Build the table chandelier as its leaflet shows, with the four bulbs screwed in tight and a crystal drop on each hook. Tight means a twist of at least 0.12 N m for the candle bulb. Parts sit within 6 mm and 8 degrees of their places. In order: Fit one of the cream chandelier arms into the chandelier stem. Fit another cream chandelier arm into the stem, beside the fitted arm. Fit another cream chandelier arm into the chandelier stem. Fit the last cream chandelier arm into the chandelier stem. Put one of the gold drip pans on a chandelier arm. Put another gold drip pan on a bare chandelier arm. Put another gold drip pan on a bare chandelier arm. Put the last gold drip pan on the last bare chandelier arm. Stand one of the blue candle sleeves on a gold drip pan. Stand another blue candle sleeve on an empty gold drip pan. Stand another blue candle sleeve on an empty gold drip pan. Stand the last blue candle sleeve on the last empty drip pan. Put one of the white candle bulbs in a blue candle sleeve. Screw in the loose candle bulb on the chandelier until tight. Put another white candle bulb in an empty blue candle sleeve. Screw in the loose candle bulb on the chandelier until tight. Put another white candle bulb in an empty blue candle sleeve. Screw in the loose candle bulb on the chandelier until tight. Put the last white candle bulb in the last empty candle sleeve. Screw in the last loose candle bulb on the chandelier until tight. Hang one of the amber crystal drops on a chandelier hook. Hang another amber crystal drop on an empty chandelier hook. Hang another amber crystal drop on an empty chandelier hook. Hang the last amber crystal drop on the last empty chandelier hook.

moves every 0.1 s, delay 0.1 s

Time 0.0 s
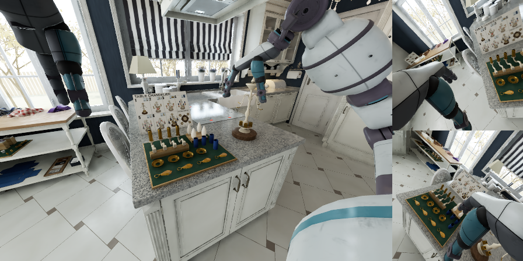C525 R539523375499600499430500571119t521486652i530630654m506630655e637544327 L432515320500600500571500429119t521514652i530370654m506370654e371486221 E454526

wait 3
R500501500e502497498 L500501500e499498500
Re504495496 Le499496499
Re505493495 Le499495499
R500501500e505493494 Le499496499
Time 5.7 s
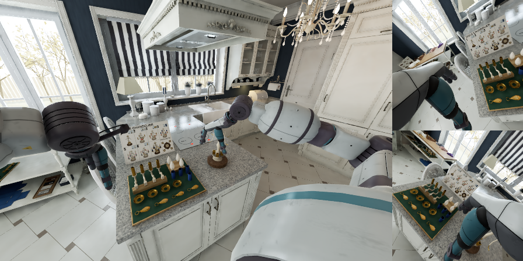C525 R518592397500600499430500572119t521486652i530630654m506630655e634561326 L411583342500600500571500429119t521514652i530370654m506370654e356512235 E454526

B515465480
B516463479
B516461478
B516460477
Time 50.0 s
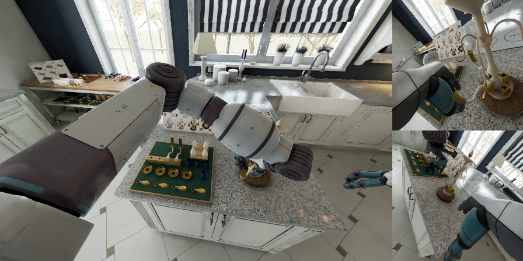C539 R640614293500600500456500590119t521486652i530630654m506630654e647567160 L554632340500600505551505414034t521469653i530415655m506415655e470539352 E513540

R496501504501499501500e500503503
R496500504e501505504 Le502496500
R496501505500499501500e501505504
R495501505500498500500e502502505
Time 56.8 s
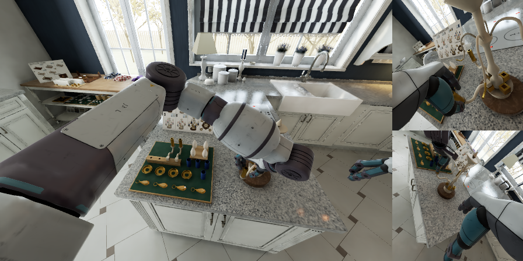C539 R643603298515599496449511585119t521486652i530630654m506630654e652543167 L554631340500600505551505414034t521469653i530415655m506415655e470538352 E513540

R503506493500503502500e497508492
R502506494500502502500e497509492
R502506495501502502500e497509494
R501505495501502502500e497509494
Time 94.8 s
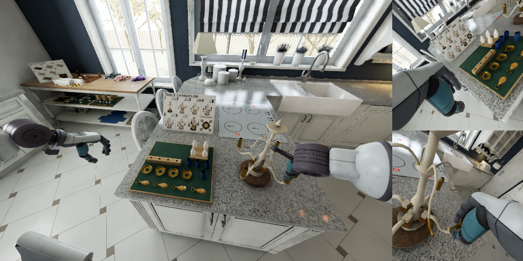C539 R598633331501600499582499557023t521536653i530579654m506582654e656537244 L379623358500600500452500413034t521469653i530415655m506415655e319562232 E513540

Rm500502500
Ri500502500m500498500
hold
Ri500501500
Rt500500501
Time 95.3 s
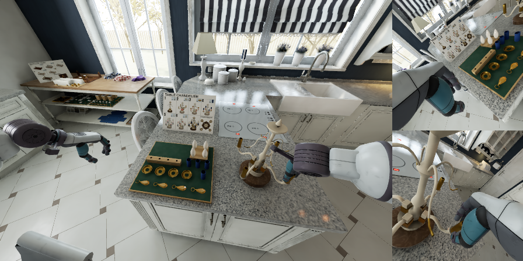C539 R598633331501600499582499557034t521530653i530585654m506585654e656537243 L379624358500600500452500413034t521469653i530415655m506415655e319562232 E513540

hold
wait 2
R500489500t500496500i500504501m500504501
R500479500t500493500i500508501m500508501
R499473500t500490500i500510500m500510500
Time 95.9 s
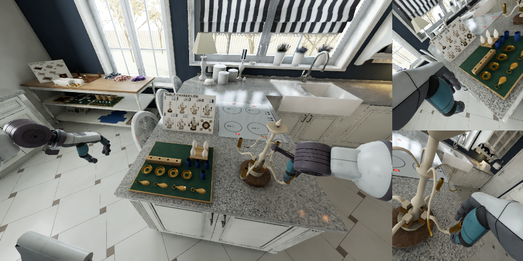C539 R598629331502600499582499557041t521527654i530588655m506589655e656536242 L379623358500600500452500413034t521469653i530415655m506415655e319562231 E513540

R497475499t500489500i500511500m500511500e501490495
R492473498t500489500i500511500m500511500e499488499
R485469497e498485503
R474461495e494482512
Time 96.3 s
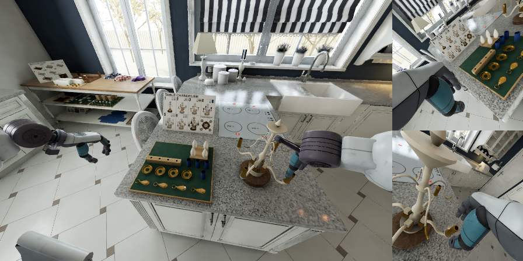C539 R595618331501600500582499557066t521515654i530602655m506602655e656532241 L379624358500600500452500413034t521469653i530415655m506415655e319562232 E513540

R465455494500500500500e490477520
R455452495e485472530
R448455497e479469540
R445466500e473471549
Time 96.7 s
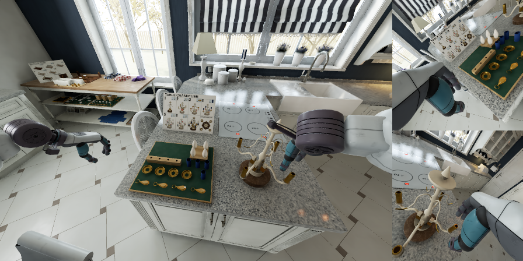C539 R576598329501600501582499557069t521514654i530603655m506603655e651522252 L379624358500600500452500413034t521469653i530415655m506415655e319562232 E513540

R443478504e468475555
R440492509e461480562
R436502513499499500500e453487567
R434514516499492500500e452496563
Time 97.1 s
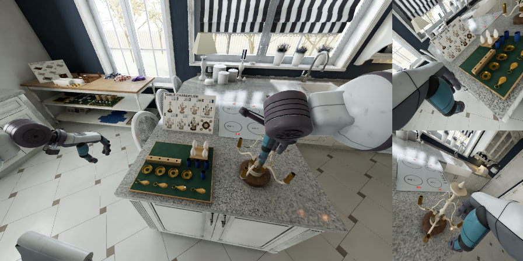C539 R555595332502600500582499558069t521514654i530603655m506603655e636513276 L379624358500600500452500413034t521469653i530415655m506415655e319562232 E513540

R435522517499485500500e455504555
R437528518498477501500e460510545
R439530519498472501500e464514538
R440532520497467501500e469516532
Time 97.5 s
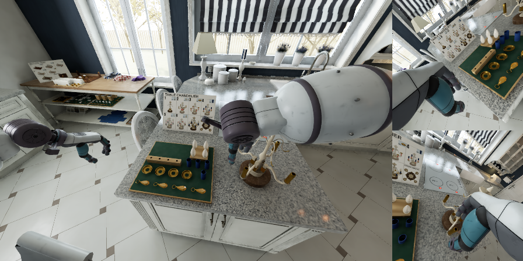C539 R529605339503600497562500578069t521514654i530603655m506603655e619516297 L379624358500600500452500413034t521469653i530415655m506415655e320562232 E513540

R440533520497464501500e472518527
R441535520498462502500e477521522
R442535519499461503500e480522518
R444539518500461504500e483527516
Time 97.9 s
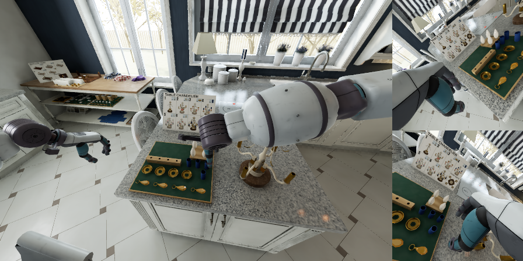C539 R505619348505600494516505599069t521514654i530603655m506603655e607523308 L379624358500600500452500413034t521469653i530415655m506415655e320562232 E513540

R447542517502462505500e485531515
R452548516503463505500e487535513
R459553513503466505500e487538512
R470555510503471504500e490538508
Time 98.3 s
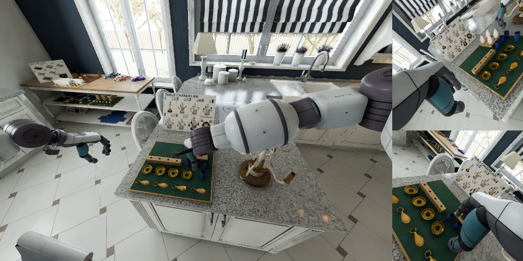C539 R485637354503600497466503594069t521514654i530603655m506603655e599535315 L379624358500600500452500413034t521469653i530415655m506415655e319562232 E513540

R481554507503477503500e493536506
R491545504502484502500e496530502
R497535501501490502500e500524500
R501519501501495502500
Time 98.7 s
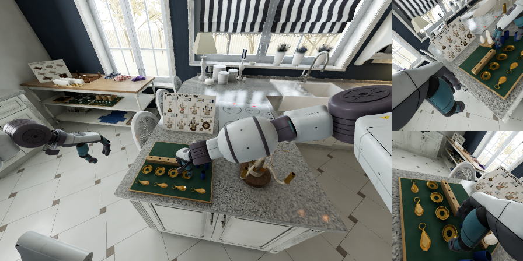C539 R479656356501600500444501583069t521514654i530603655m506603655e595546317 L379624358500600500452500413034t521469653i530415655m506415655e320562232 E513540

hold
hold
R500500500
hold
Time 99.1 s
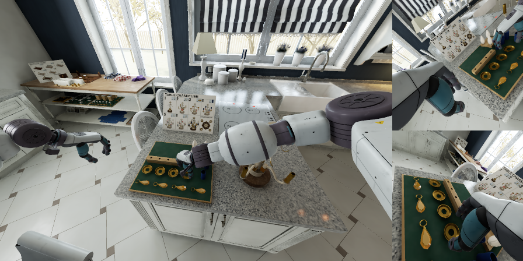C539 R479658357500600500442500582069t521514654i530603655m506603655e596548317 L379624358500600500452500413034t521469653i530415655m506415655e319562232 E513540

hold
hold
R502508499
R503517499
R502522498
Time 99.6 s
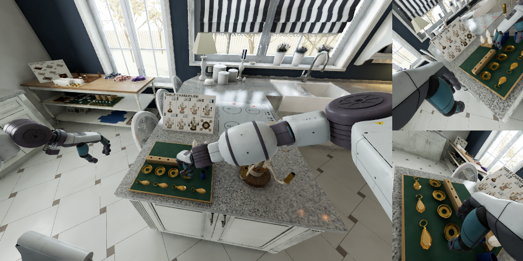C539 R480660357500600500442500582069t521514654i530603655m506603655e596551317 L379624358500600500452500413034t521469653i530415655m506415655e320562232 E513540

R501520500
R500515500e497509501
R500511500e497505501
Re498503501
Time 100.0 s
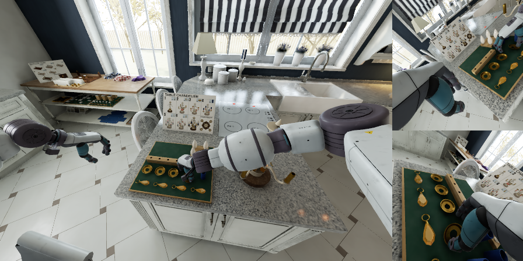C539 R480667356500600500442500582071t520512653i530603655m506603655e595555317 L379623358500600500452500413034t521469653i530415655m506415655e319562232 E513540

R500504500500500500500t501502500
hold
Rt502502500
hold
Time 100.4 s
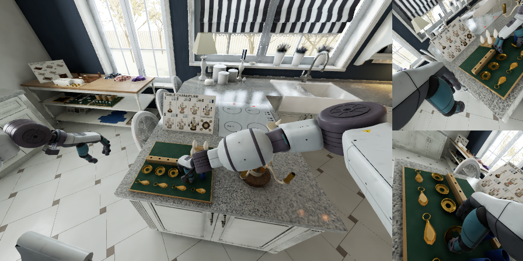C539 R480667356500600500442501582070t520512653i530603655m506603655e595555317 L379624358500600500452500413034t521469653i530415655m506415655e319562232 E513540

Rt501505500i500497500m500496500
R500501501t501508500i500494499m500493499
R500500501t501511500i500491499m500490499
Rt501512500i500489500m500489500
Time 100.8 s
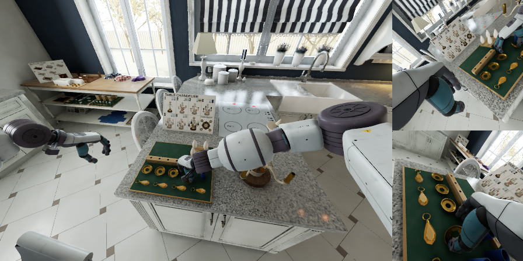C539 R480666356500600500442500582059t521517653i530597654m506596654e595555317 L379623358500600500452500413034t521469653i530415655m506415655e319562232 E513540

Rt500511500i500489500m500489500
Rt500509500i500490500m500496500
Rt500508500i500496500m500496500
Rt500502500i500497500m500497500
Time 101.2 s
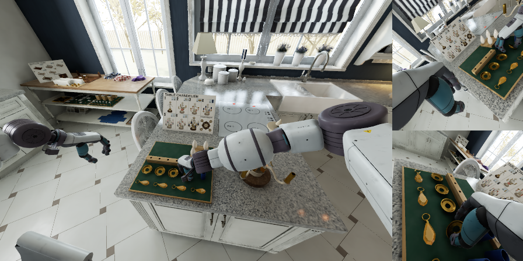C539 R480666356500600500442500582038t521528653i530585654m506587654e595555317 L379623358500600500452500413034t521469653i530415655m506415655e319562232 E513540

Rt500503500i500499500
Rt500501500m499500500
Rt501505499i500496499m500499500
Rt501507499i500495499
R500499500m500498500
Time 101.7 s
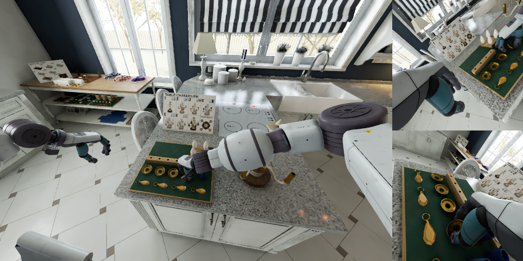C539 R480666356500600500442500582032t521531653i530582654m506585654e595555317 L379623358500600500452500413034t521469653i530415655m506415655e319562232 E513540

R500495500
R499489500t499497501i500504501m500501500
R499483500m500501500
R500483500
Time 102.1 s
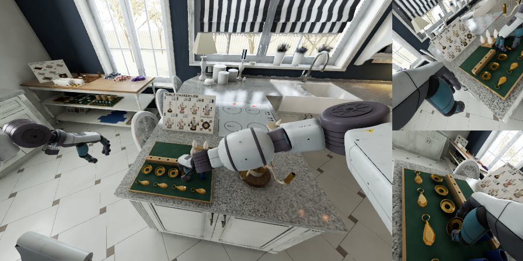C539 R480664356500600500442500582028t522534653i530582654m506584654e596553317 L379623357500600500452500413034t521469653i530415655m506415655e319562231 E513540

Rt500499500
hold
hold
hold
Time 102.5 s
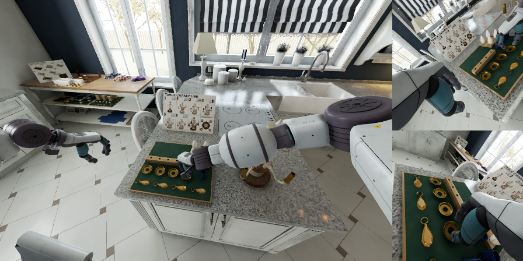C539 R480660356500600500442500582031t521532653i530584655m506584654e597551317 L379624358500600500452500413034t521469653i530415655m506415655e319562232 E513540

Rt500498500i500502500m500502500
Rt500495500i500506500m500505500
Rt500491500i500509500m500508500
Rt500489500i500510500m500510500
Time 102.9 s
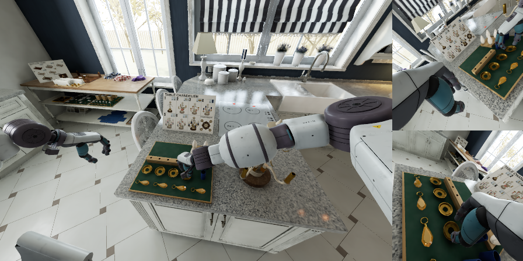C539 R480660356500600500442500582038t521529653i530588655m506588654e596551317 L379623358500600500452500413034t521469653i530415655m506415655e319562232 E513540

R500500500t500489500i500511500m500511500
Rt500489500i500510500m500511500
Rt500493500m500507500
hold
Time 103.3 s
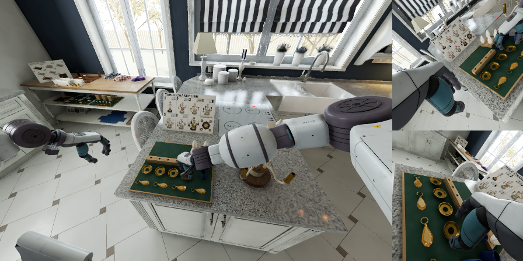C539 R480660356500600500442500582065t521516653i530601655m506601654e596551317 L379623357500600500452500413034t521469653i530415655m506415655e319562232 E513540

hold
hold
R500499500
R500496500
R500492500
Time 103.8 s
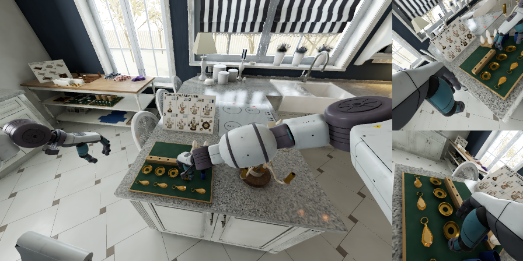C539 R480660356500600500442500582068t521514653i530602655m506603654e597550316 L379623357500600500452500413034t521469653i530415655m506415655e319562232 E513540

R500493500
hold
hold
hold
hold
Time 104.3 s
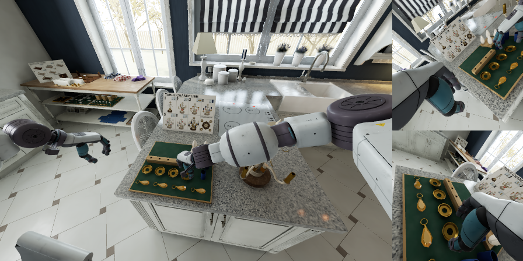C539 R480658356500600500442500582068t521514653i530602655m506603654e597549316 L379623357500600500452500413034t521469653i530415655m506415655e319562232 E513540

R499508497e497504501
R498515494
R498520494
R500518498
R501515500
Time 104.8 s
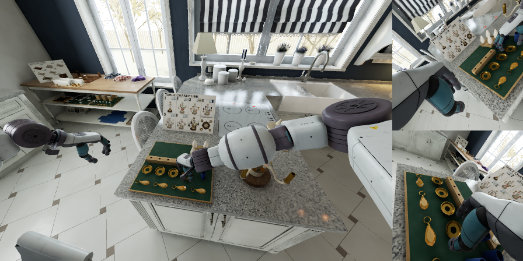C539 R479664354500600500442500582068t521514653i530602655m506603654e596555317 L379624358500600500452500413034t521469653i530415655m506415655e320562232 E513540

R501510500
R500506499
hold
hold
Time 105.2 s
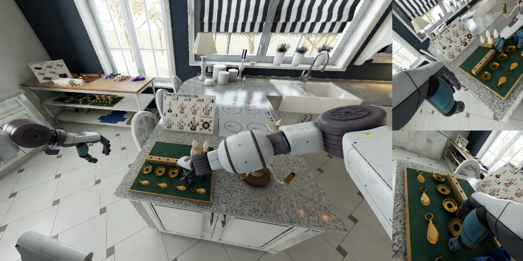C539 R479667354500600500442500582068t521513653i530602655m506603654e596557317 L379623358500600500452500413034t521469653i530415655m506415655e319562232 E513540

hold
Rt501500500
R500501500t501506500i500497500m500497500
Rt501509500i500493500m500493500
R500500500t501512500i500490500m500490500
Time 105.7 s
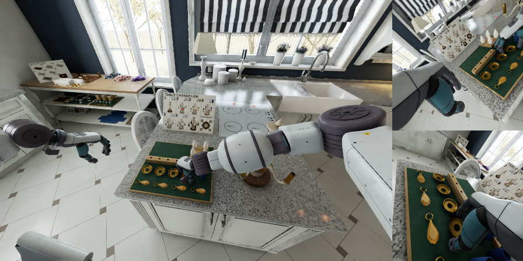C539 R479667354500600500442500582060t521518653i530598655m506598654e596557317 L379624358500600500452500413034t521469653i530415655m506415655e319562232 E513540

Rt500512500i500488500m500489500
Rt500510500i500489500m500489500
Rt500500499i500499500m500501500
Rt500504499i500499499m500502499
Rt501507499i500498499m500502499
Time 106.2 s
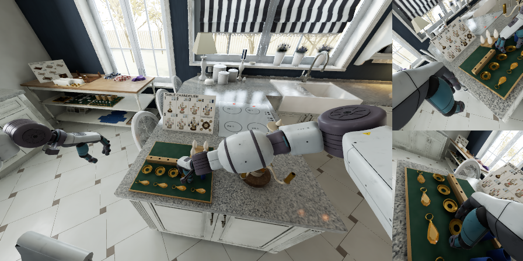C539 R479667354500600500442500582052t521520653i530593655m506593655e596557316 L379624358500600500452500413034t521469653i530415655m506415655e320562232 E513540

Rm500499499
Rt501508500i500495500m500497500
hold
hold
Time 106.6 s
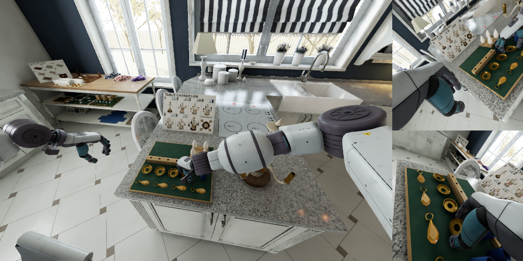C539 R479667354500600500442500582051t521521654i530593655m505593654e596557317 L379623358500600500452500413034t521469653i530415655m506415655e319562232 E513540

R500499501t500507499i500495499
R500495501
R500489500e500488501
R500482500
R500483500
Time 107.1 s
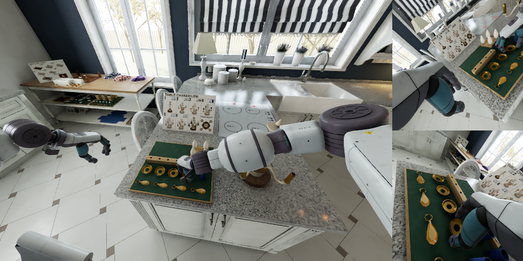C539 R479664354500600500442500582051t521521653i530593655m505593655e596553317 L379623358500600500452500413034t521469653i530415655m506415655e319562232 E513540

R500491499
hold
hold
hold
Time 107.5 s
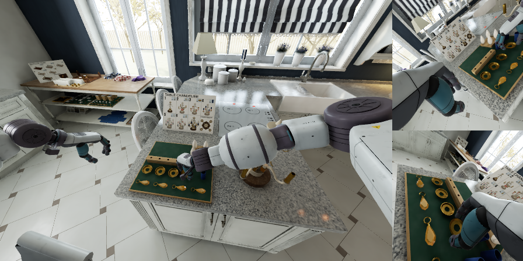C539 R480660354500600500442500582051t521521653i530593655m505593655e596551317 L379624358500600500452500413034t521469653i530415655m506415655e319562232 E513540

R501488501
R503475501
R509461504e509464496
R516457506e513456492
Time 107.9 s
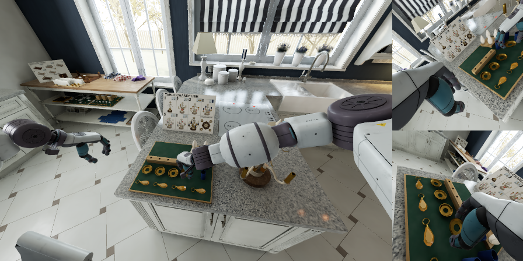C539 R481654355500600500442500582051t521521653i530593655m505593655e599544316 L379623358500600500452500413034t521469653i530415655m506415655e320562232 E513540

R528454512e521452485
R538455515e527452478
R547460519e530454474
R552465522e528456472
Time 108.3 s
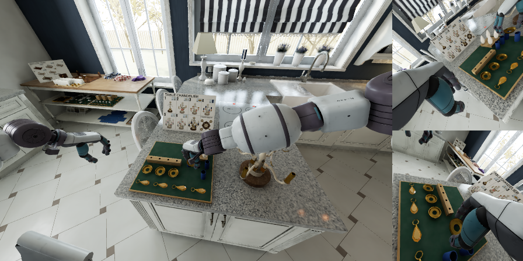C539 R495634361500600501442499582051t521521653i530593655m505593655e609525308 L379624358500600500452500413034t521469653i530415655m506415655e320562232 E513540

R555470525
R556471527e527470470
R556473528e531487470
R557474529e532499470
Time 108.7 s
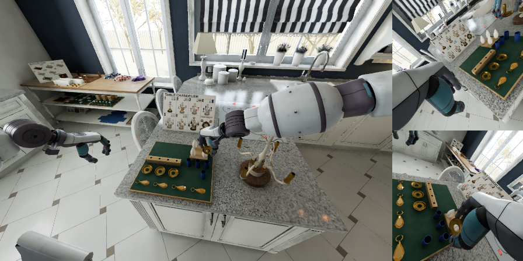C539 R518622370500600501442499582051t521521653i530593655m505593655e620514295 L379624358500600500452500413034t521469653i530415655m506415655e320562232 E513540

R557475529e527498473
R557474530t501508499e521493475
R557479528499502499500
R558479528499504499500
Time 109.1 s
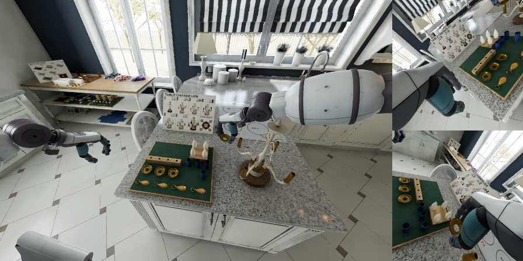C539 R538614380499600500443499582051t521522653i530593655m505593655e630513284 L379624358500600500452500413034t521469653i530415655m506415655e319562232 E513540

R559481526498506499500
R562486524497507500500e515507484
R565491519496509500500e513506485
R566497514496510499500e514506483
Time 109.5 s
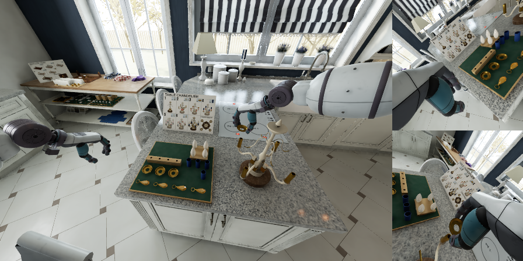C539 R563606390499600497450502586051t521522653i530593655m505593655e636516277 L379624358500600500452500413034t521469653i530415655m506415655e319562232 E513540

R566504505498510499500e516508480
R566510499501510499500e519509475
R565515492503510499500e523515468
R562520487504509499500e525524465
